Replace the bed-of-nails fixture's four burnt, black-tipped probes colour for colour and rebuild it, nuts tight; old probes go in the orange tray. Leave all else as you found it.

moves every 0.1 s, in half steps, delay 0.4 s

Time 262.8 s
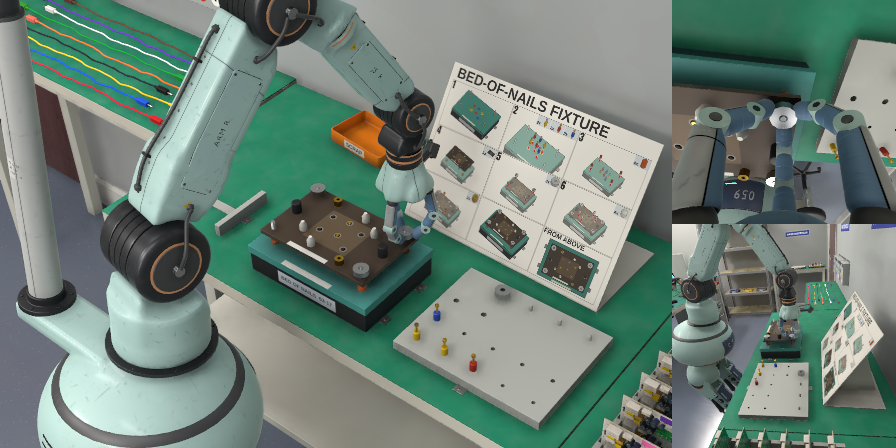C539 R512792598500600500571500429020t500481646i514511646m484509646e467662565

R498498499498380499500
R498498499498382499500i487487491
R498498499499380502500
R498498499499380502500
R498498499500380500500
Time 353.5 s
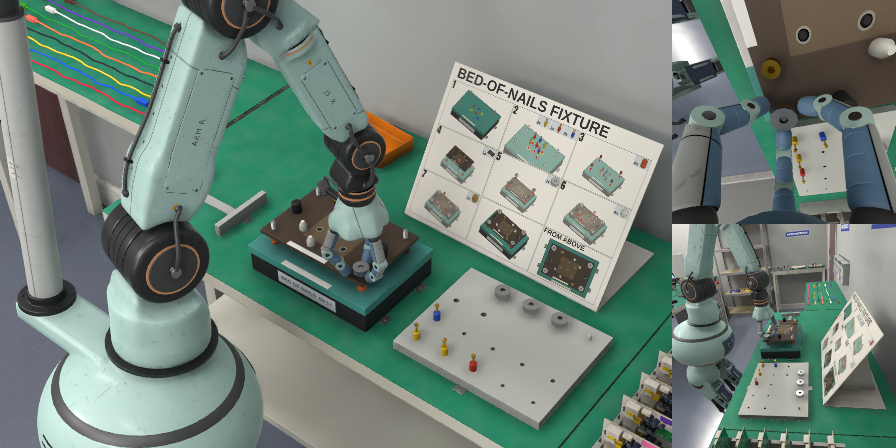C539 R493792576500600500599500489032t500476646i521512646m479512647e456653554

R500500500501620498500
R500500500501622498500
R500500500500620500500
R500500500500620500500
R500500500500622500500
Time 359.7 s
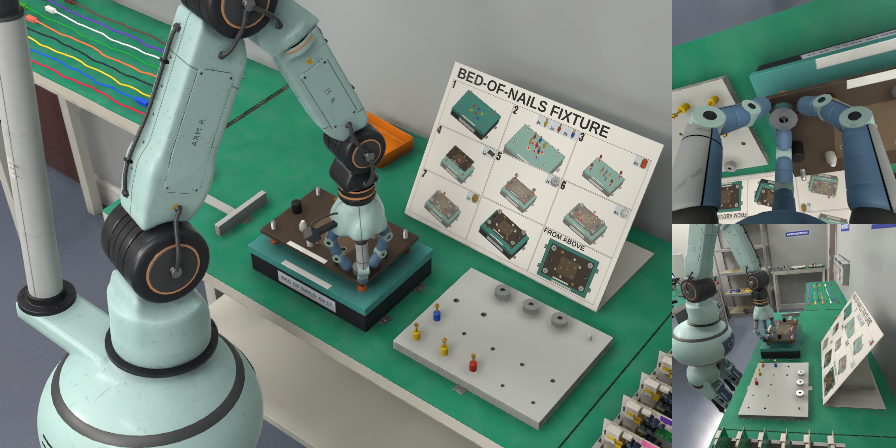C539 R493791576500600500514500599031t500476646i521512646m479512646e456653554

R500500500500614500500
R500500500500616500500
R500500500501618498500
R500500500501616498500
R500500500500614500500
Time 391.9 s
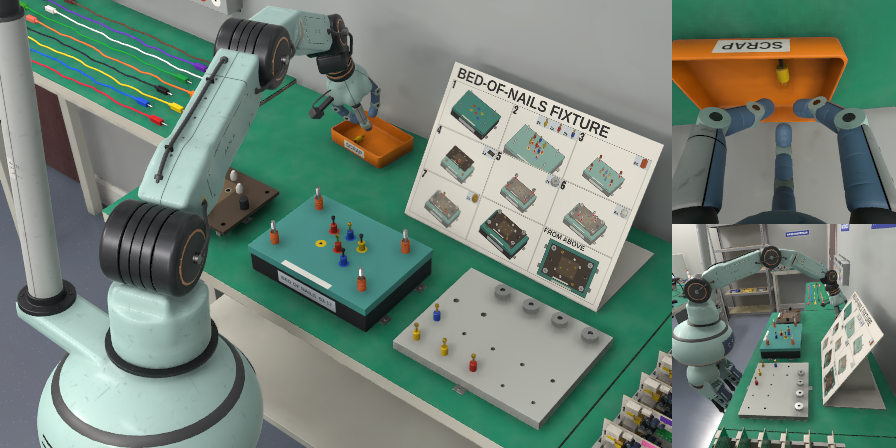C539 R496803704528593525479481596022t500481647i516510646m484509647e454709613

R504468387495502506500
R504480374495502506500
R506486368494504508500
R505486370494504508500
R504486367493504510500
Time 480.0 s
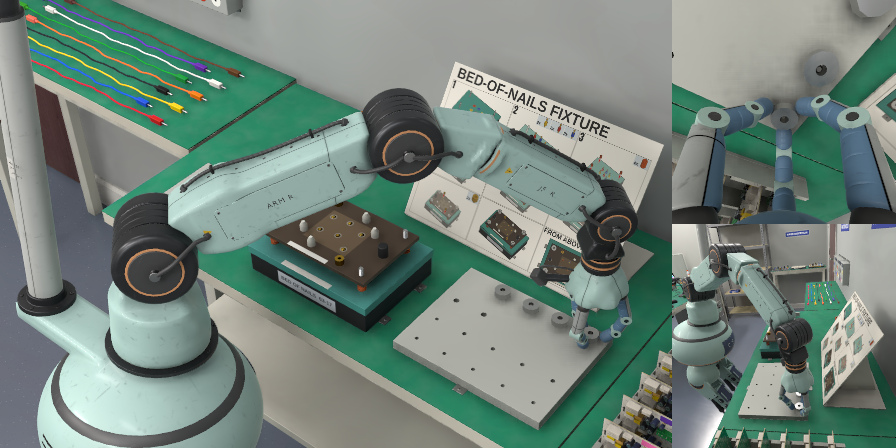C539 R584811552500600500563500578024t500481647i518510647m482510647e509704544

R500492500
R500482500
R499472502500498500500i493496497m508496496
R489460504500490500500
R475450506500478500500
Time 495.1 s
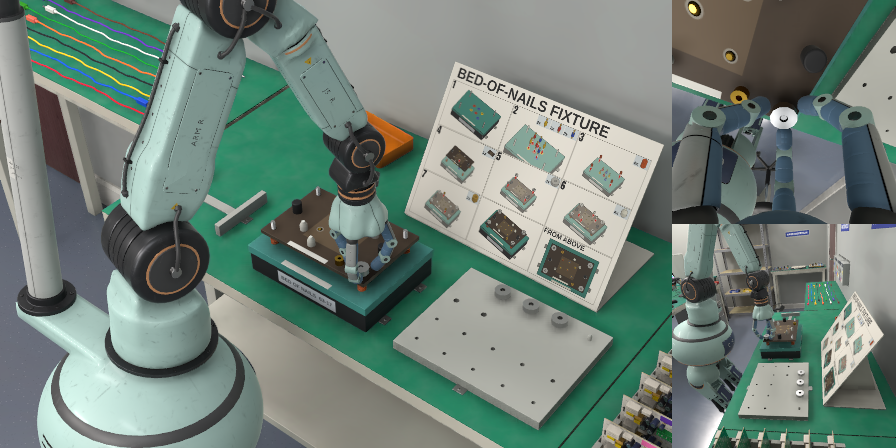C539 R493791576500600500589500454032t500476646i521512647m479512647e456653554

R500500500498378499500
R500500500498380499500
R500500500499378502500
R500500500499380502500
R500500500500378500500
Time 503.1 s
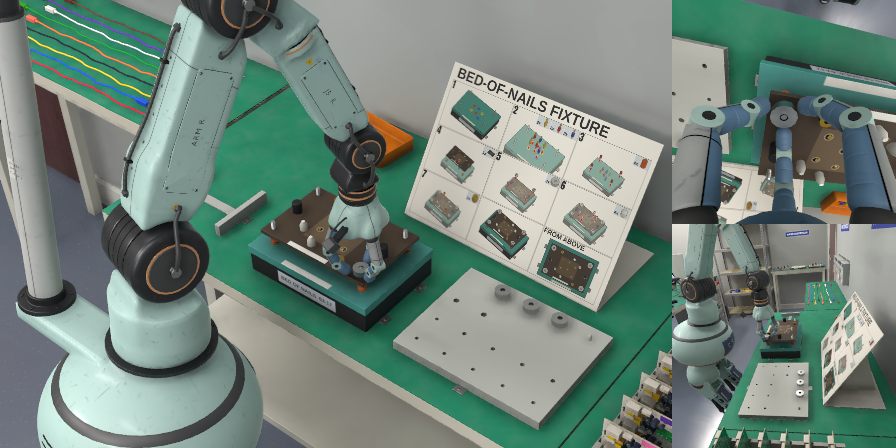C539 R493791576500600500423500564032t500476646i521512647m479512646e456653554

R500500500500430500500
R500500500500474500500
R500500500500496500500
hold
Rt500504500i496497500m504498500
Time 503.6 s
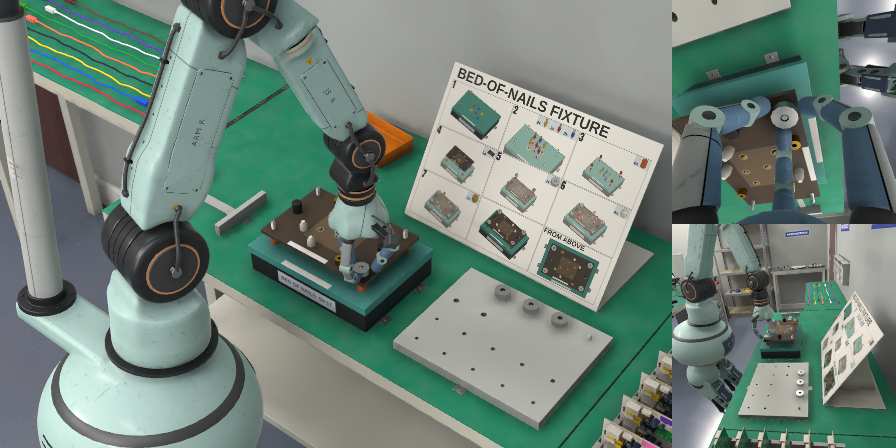C539 R493791576500600500404500473032t500476646i521512647m479512646e456653554

hold
R500500500500502500500i496497500
R500500500500504500500t500504500i495497500m504498500
R500500500500514500500t500499500i500500499m504498500
R500500500500554500500t500501499i496498498m502499499
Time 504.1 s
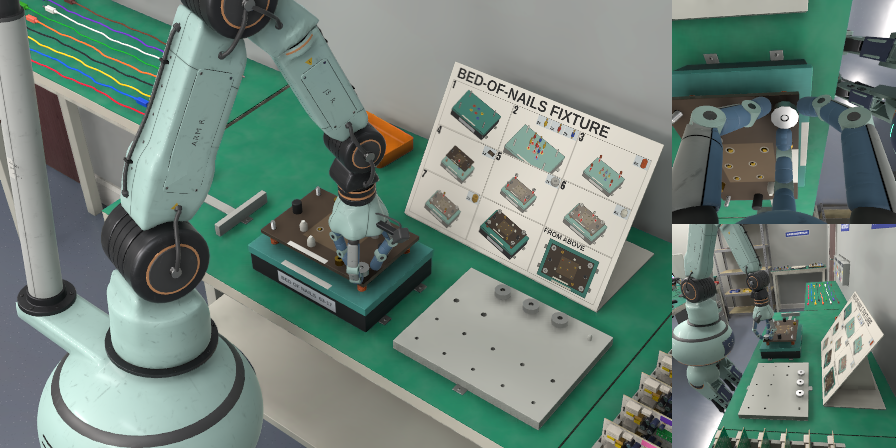C539 R493791576500600500404500472026t500479646i518511647m481511646e456653554

R500500500500596500500t500506497i490495495m508495496
R500500500500616500500t500511495i484492492m513492492
R500500500500620500500t500512495i482491491m515490491
R500500500500622500500i483492491
R500500500500622500500
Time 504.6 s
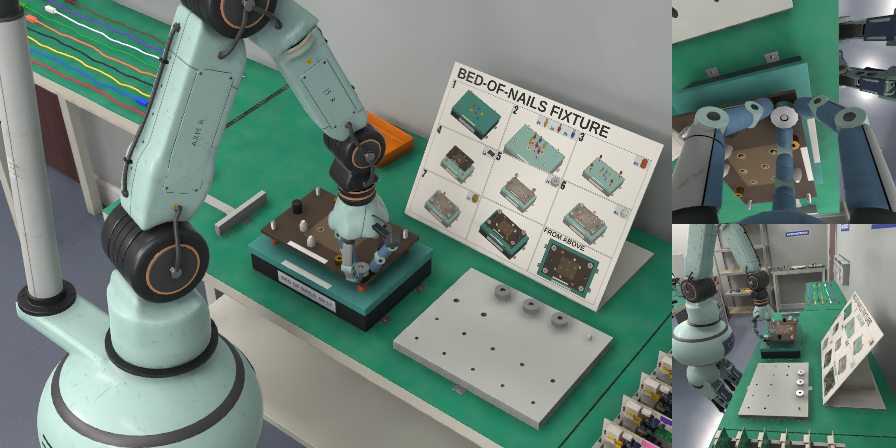C539 R493791575500600500402500521022t500481646i517508646m484510646e456653554

R502500501500622500500
R502500501500622500500
R500500500501622498500
R500500500501620498500i482494491
R500500500500620500500
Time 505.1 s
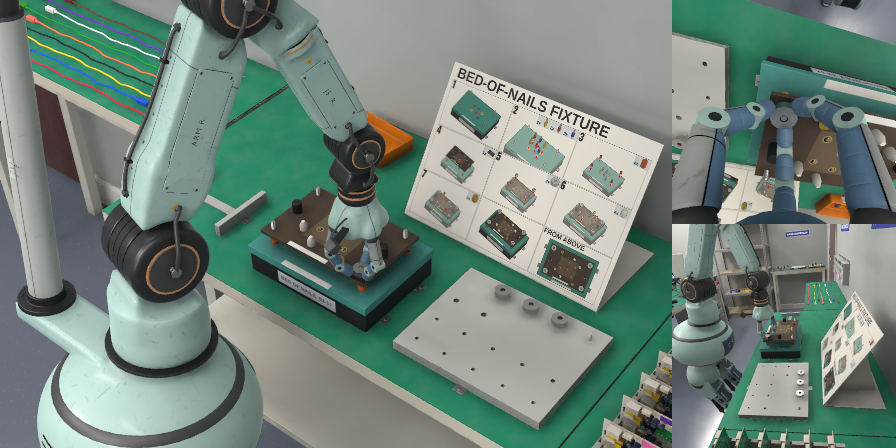C539 R493792575500600500466500594021t500481645i517507646m484510646e456653554

R500500500502620501500
R500500500500620500500
R500498500500620500500
R500500500500622500500
R501500498501622498500
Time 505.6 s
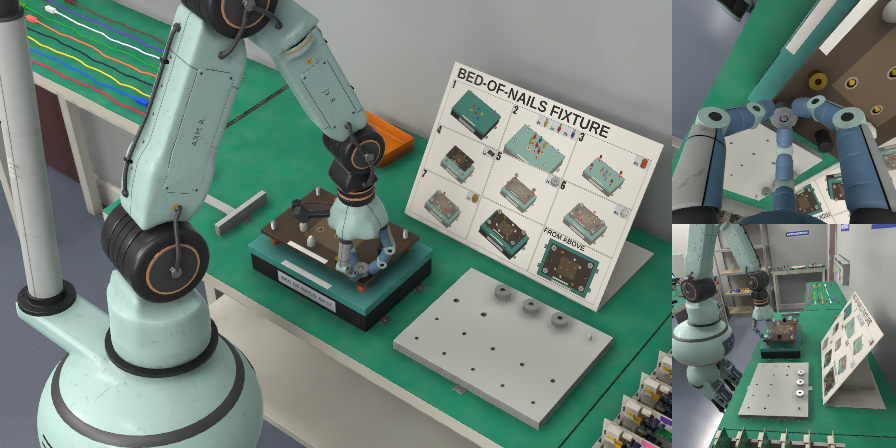C539 R493792576500600500577500563021t500481645i516508646m484510646e456653554

R500498500501620498500
R500500500500620500500
R500500500502618501500
R500498500500620500500
R500500500500622500500
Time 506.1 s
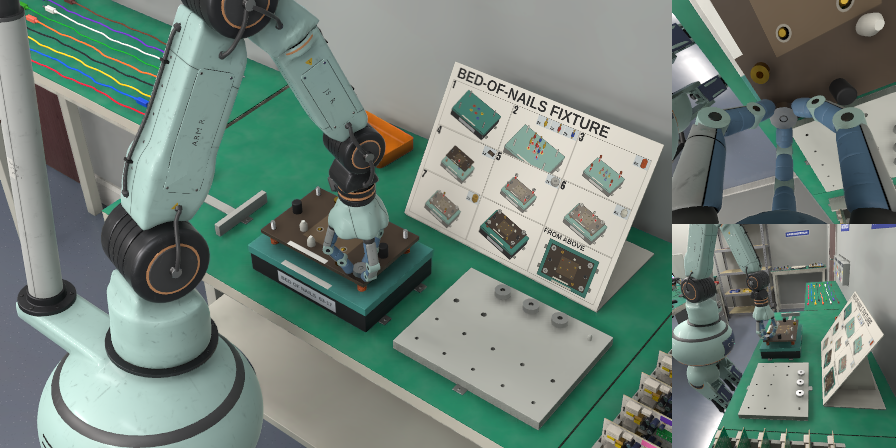C539 R493792576500600500594500467021t500482645i516508646m484510646e456653554

R500500500500622500500
R498498499500618500500
R498500499500620500500
R500500500500620500500
R500498500500612500500
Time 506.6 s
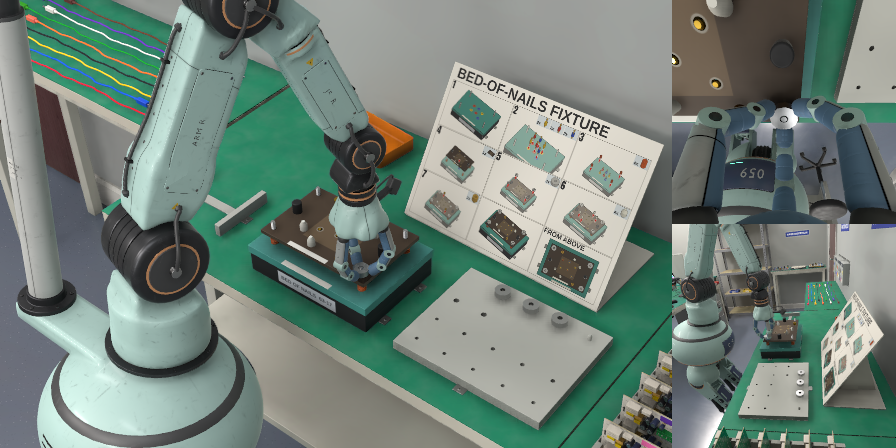C539 R493792576500600500501500400021t500482645i516508646m484510646e456653554

R499500502500572500500
R499500502
hold
Ri482494491m515491492
Rt500508497i486496494m511493494
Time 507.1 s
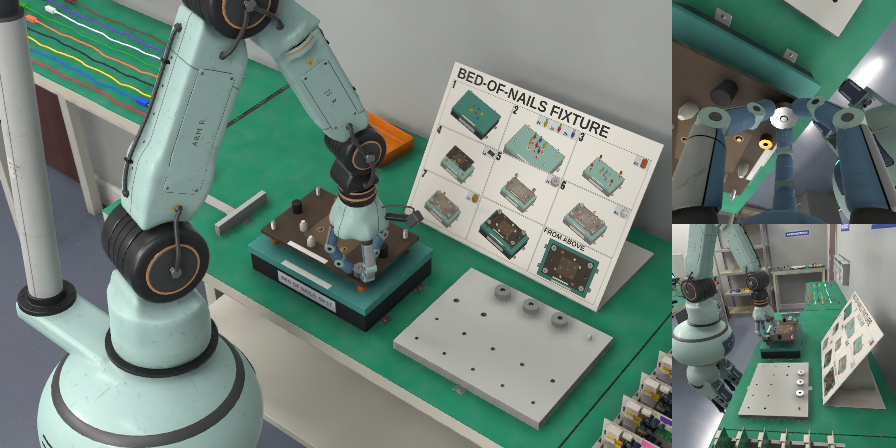C539 R493792575500600500424500435021t500482645i516508646m484510646e456653554

R499498502500496500500t500503499i495498498m504498498
R499498502500482500500t500499500i501500500m499500500
R500500500500442500500t500497500i503501500m497501500
R500500500500404500500m498501500
R500500500500386500500
R500500500500382500500
R500500500500380500500
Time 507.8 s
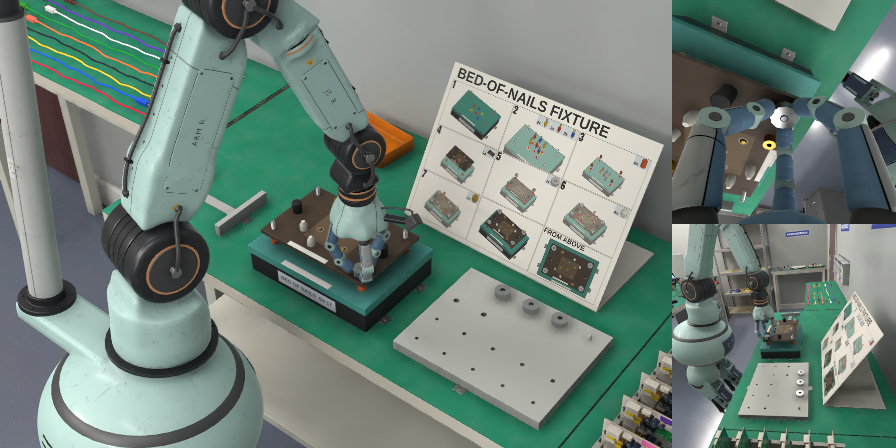C539 R493792575500600500438500422025t500480646i518509647m482511646e456653554

R500500500500384500500t500499500i501502500m499501500
R500500500500382500500
R500500500500382500500
R500500500500382500500t500499501i501501500m499500500
R500500500500382500500t500499501
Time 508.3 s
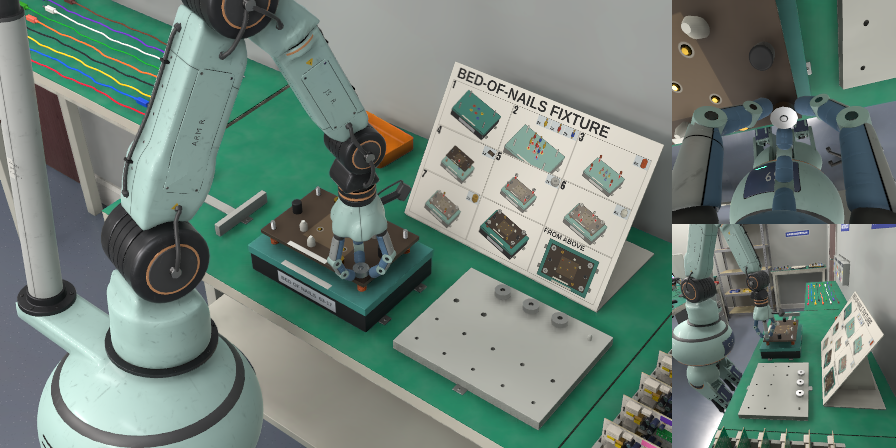C539 R493792576500600500530500405027t500478646i520509646m481511646e456653554

R500500500500380500500m499500500
R500500500500380500500t500499500
R500500500500382500500
R500500500500382500500
R500500500500380500500
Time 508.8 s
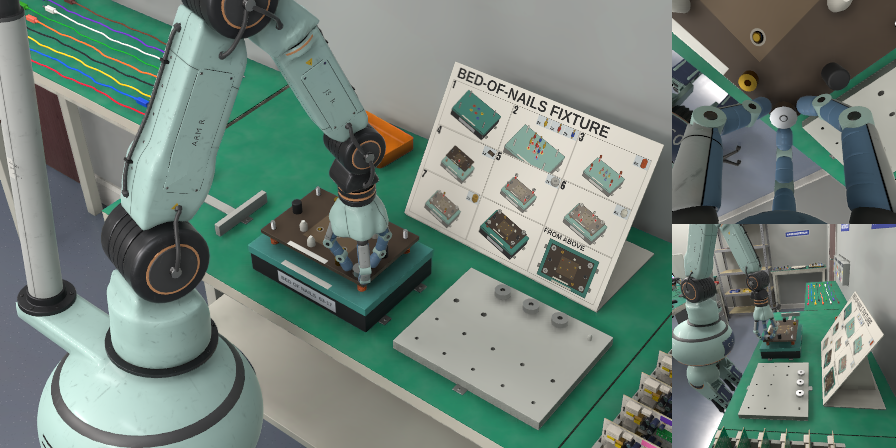C539 R493792576500600500600500494031t500477647i521512646m480512646e456653554

R500500500498382499500
R500500500498382499500
R500500500500382500500
R500500500499382502500
R500500500500382500500
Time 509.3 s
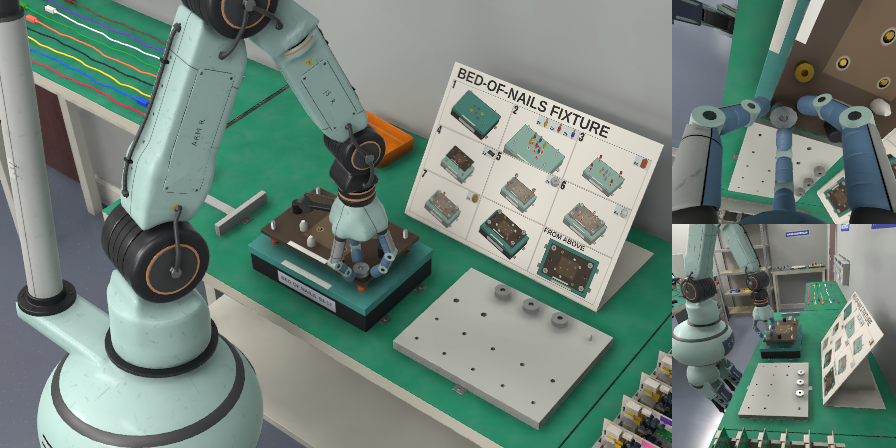C539 R493792576500600500550500587032t500476647i521512647m479512646e456653554

R500500500500380500500
R500500500498390499500
R500500500498430499500
hold
hold
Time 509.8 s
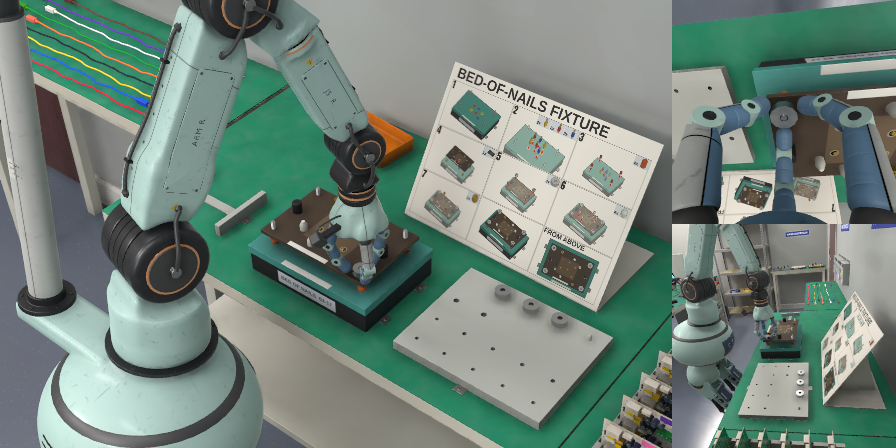C539 R493792576500600501455499589032t500476647i521512647m479512646e456653554

hold
R500500500500502500500t500505500i496498500m504498500
R500500500500506500500
R500500500500514500500t500505500i496498500m504498500
R500500500500526500500t500500499i495498500m504497500
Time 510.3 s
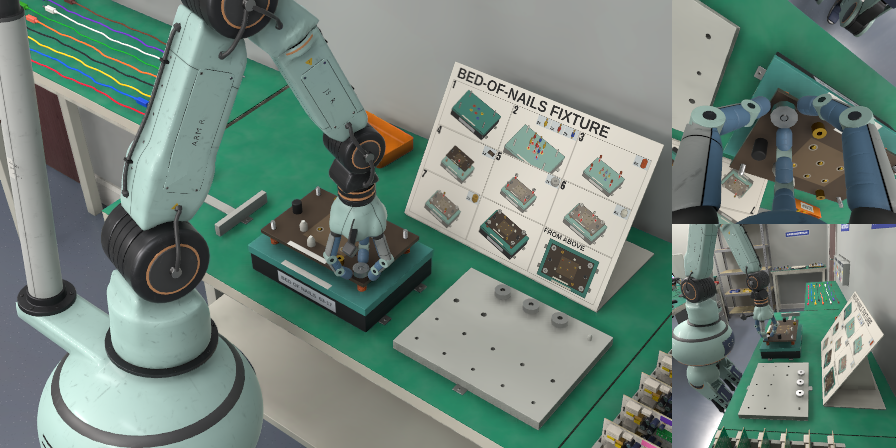C539 R493792575500600500423500563032t500476647i521512647m479512646e456653554

R500500500500554500500t500499500i499500500m504497500
R500500500500578500500t500504499i496498498m503498499
R500500500502590501500t500509497i489495495m509494495
R500502500502590501500t500514494i483492491m515490491
R500500500500590500500t500513494i483492491m515490491
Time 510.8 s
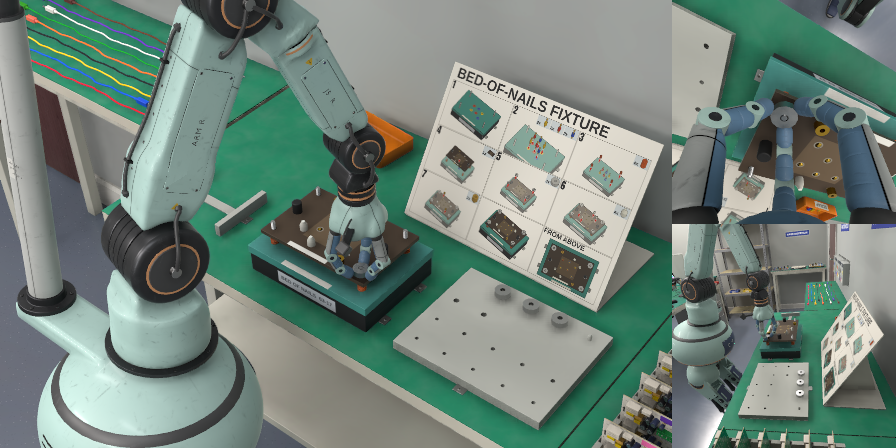C539 R493791575500600500439500579024t500479646i518509647m483510647e456653554

R500500500500592500500m515490491
R500500500500592500500
R500500500500592500500
R502500501500590500500i483493491
R500500500500590500500
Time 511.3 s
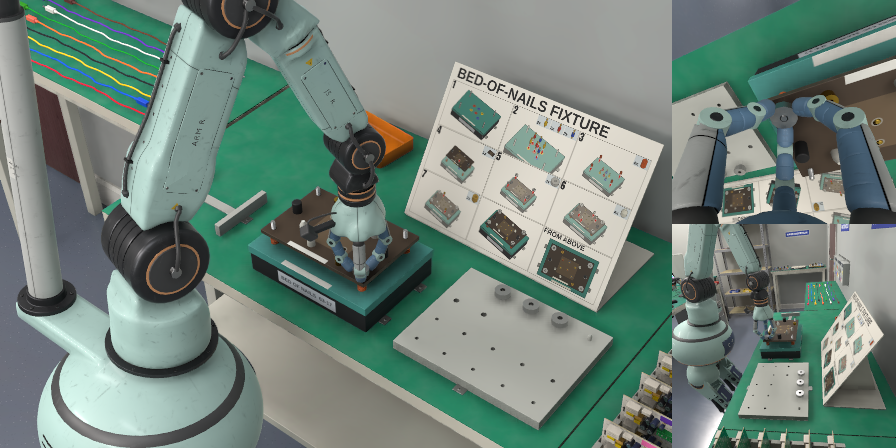C539 R493792575500600500518500598021t500482646i517508646m485510646e456653554

R500500500500592500500t500511495i484495492m513490492
R500500500500592500500t500512494i483494491m514489491
R500500500501592498500
R500500500501590498500t500512495
R501500498500590500500m515490491
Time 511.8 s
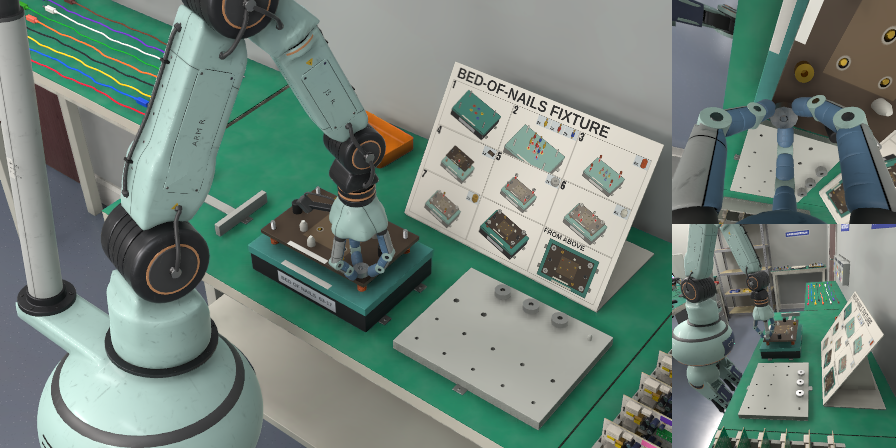C539 R493792576500600500586500551021t500482646i517508646m485511646e456653555

R501500498500592500500t500510496i486495494m513491493
R500500500500590500500t500511495i484494492m514490492
R500500500500592500500t500512495i483494492
R500500500500592500500t500508497i488497495m510492495
R500500500501592498500
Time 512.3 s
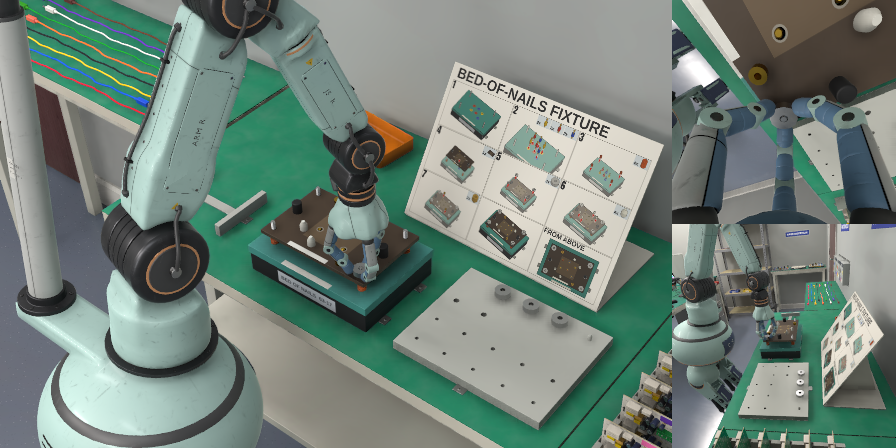C539 R493792576500600500595500469021t500482646i517508646m484510646e456653555

R500500500501590498500
R500500500500588500500t500510495i485497493m510489493
R500500500500568500500t500511495i483497493m511487493
R500500500500492500500t500513494i482496492m511485492
Rm510484492
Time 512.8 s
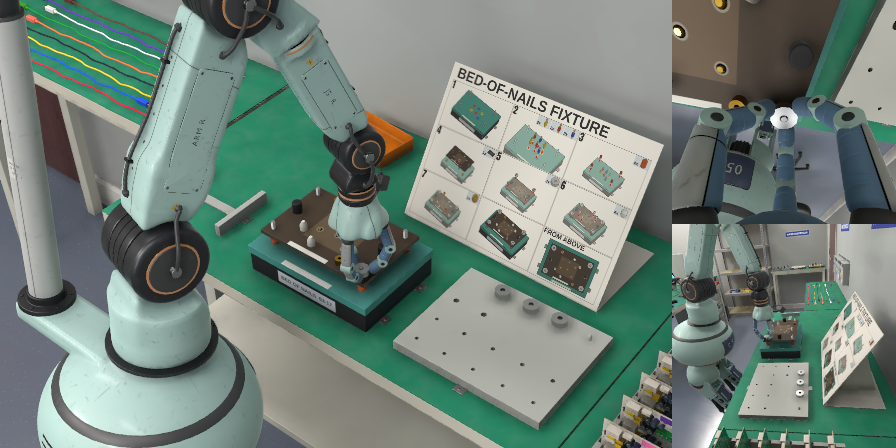C539 R493792576500600500539500408021t500482646i518507646m486513646e456653555

hold
Ri484494492
hold
Rt500511495i486494493m511490493
Rt500505498i494498498m504495498
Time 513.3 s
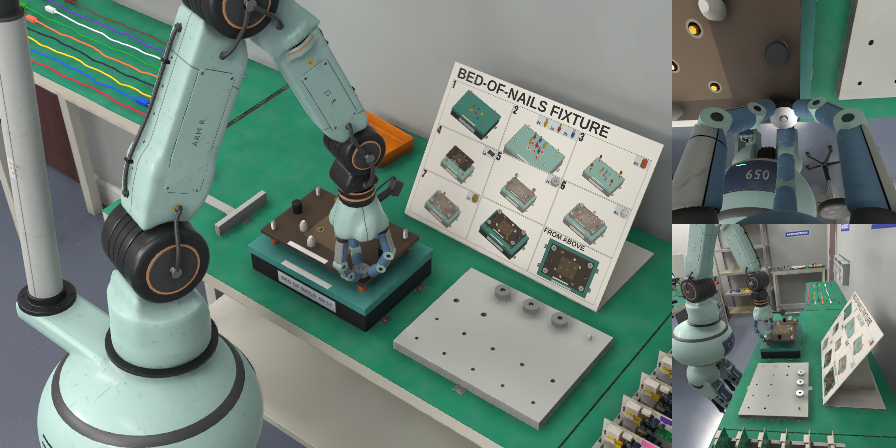C539 R493792576500600500528500404022t500481646i516510646m485512646e456653555

R500500500500500500500t500499500i501500500m499500500
R500500500500498500500t500497500i502502500m498501500
Rt500495500i504502500m496502500
R500490500t500494500i505503500m494501500
R500476500m494500500
R506462499500492500500
R515454497500482500500
R542462492500470500500
R571478487500456500500
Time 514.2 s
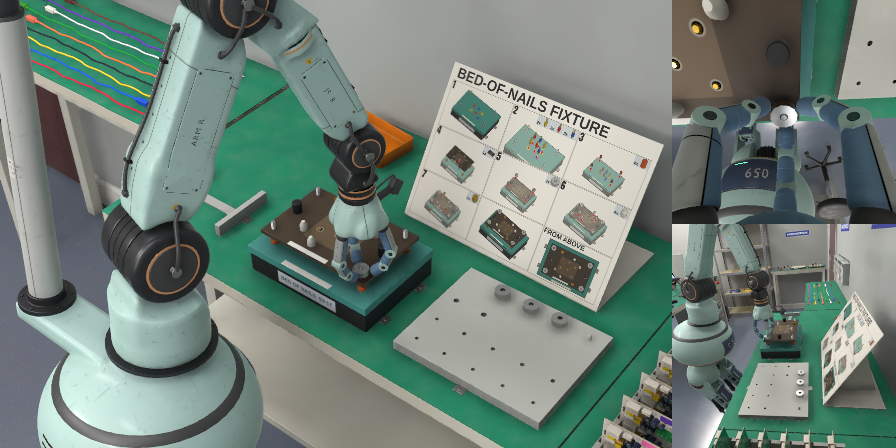C539 R493789575500600500529500404033t500475646i521512646m480514646e454652553

R602498483500436500500
R621514477498418499500
R628526475498404499500
R627530477498396499500
R626532478498392499500
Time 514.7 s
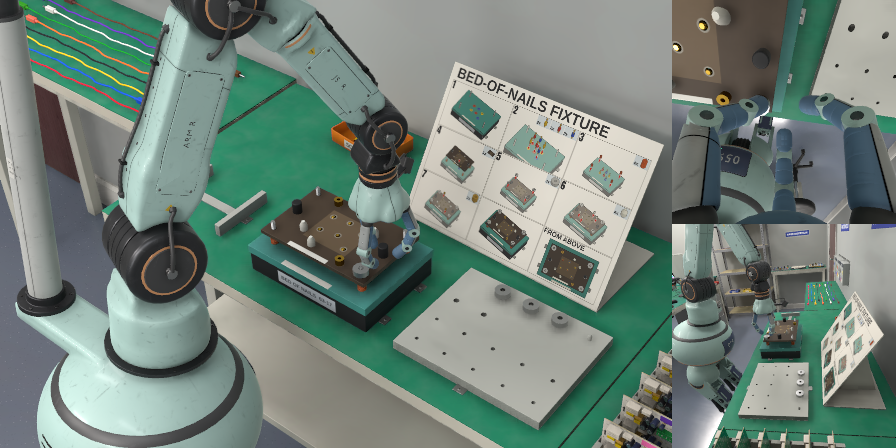C539 R507782573500600501560501420036t500474646i522513647m478513646e457652551

R624534477500392500500
R627536477500392500500
R627536477500398497500
R620540479500410497500
R609544480500424497500
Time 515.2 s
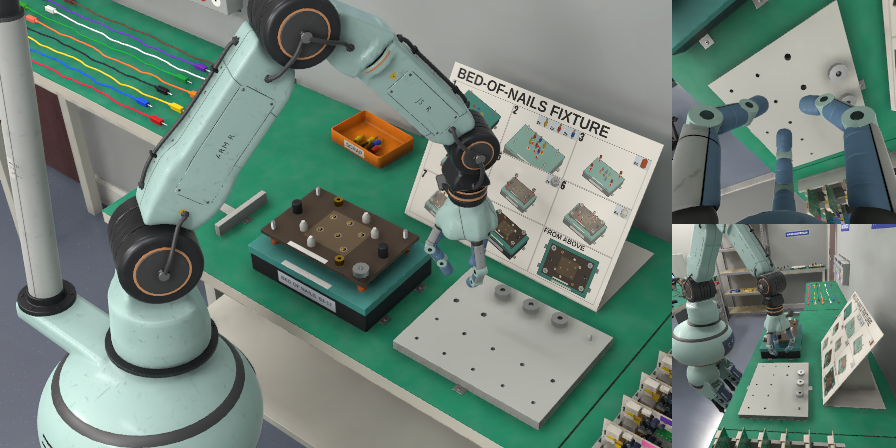C539 R542790567499600500600501502036t500474646i522513647m478513646e481667552

R582548485500444497500
R549550492501464498500
R521544499501482498500
R507536500500494497500
R500526500
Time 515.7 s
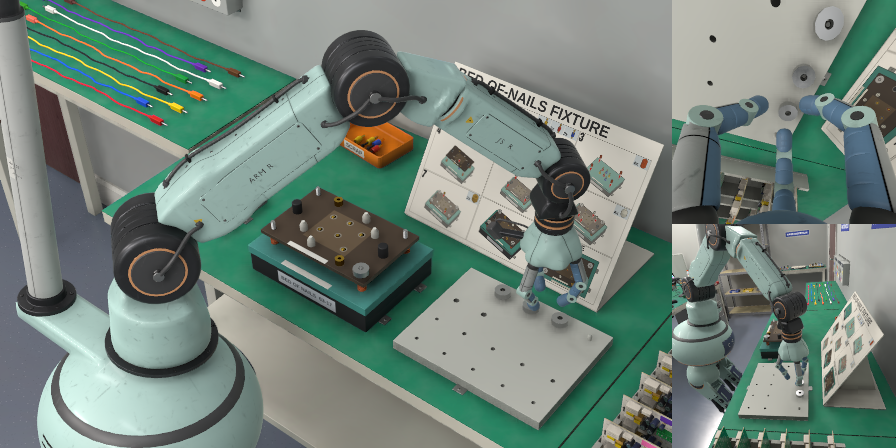C539 R571801561499600500571501570036t500474646i522513647m477513646e501689549

R499520502
R499510502
hold
hold
R500500500t500505500i496497500m504498500
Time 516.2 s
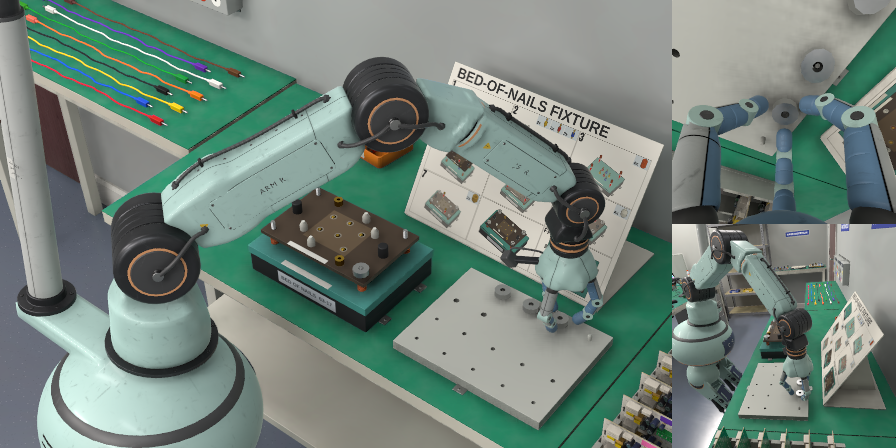C539 R574810561500600500565500576036t500474646i522513647m477513646e505696550

R500502500500498500500
Rt500505500i496498500m504498500
R500500500500498500500t500505500i495498500m504497500
R500500500500498500500t500505500i495498500m504497500
R500500500500498500500t500502500i495497500
R500500500500496500500t500502499i497498498m503498499
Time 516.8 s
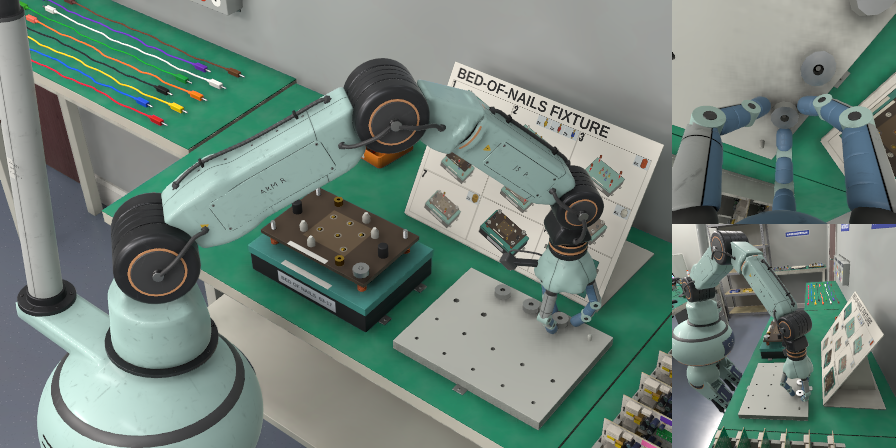C539 R574811561500600500564500577028t500478646i519511647m480512646e505696550

Rt500505497i493495495m507496496
R500498500t500507497i492495495m509496496
R500494500m508496496
R500482500
R499472502500498500500
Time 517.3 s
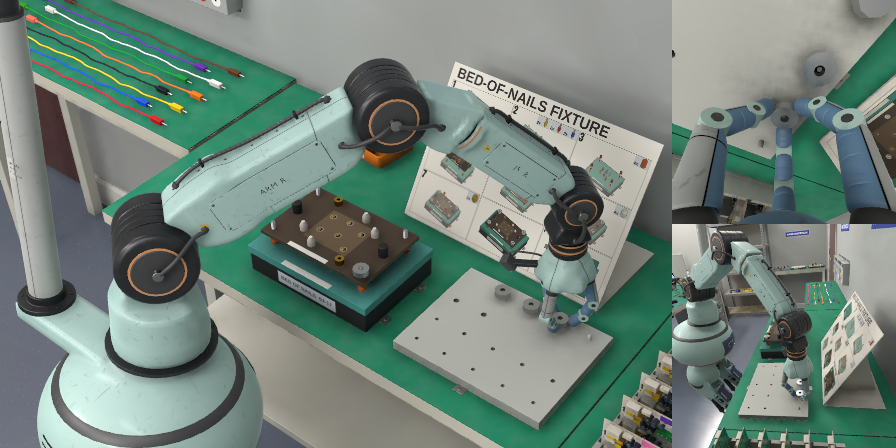C539 R574810561500600500562500578023t500481647i517510647m483510647e505696550

R492460507500490500500
R480452513500480500500
R456446531500462500500
R429446549499444502500
R410450564499428502500
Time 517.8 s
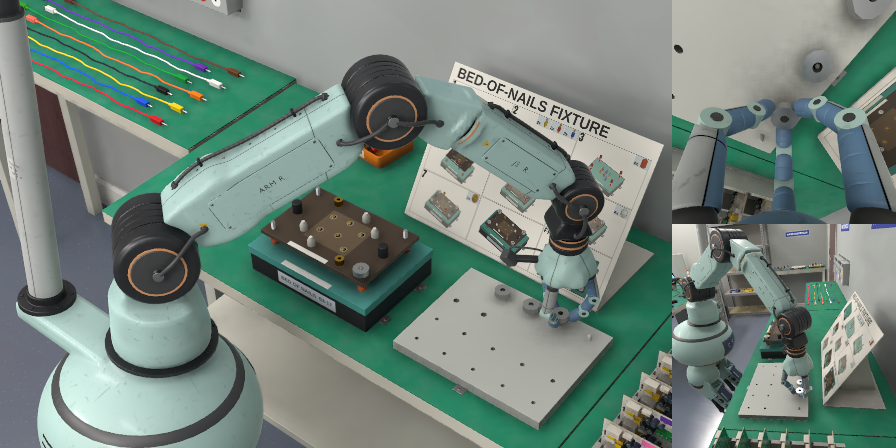C539 R574806561500600500561500579022t500481646i517510646m483510646e503692550

R401456570499416502500
R395460573499404502500
R397462572500400503500
R398466573500396503500
R401472570500394503500
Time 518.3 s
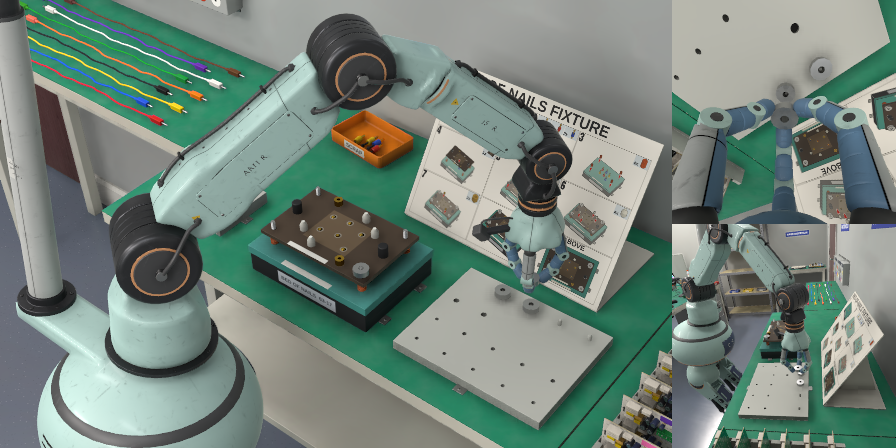C539 R557792573501600500516500599022t500481646i517510646m483510646e488675556

R401476570499392502500
R401482570500394500500
R399488571502394501500
R398492573500394503500
R397496575499396502500
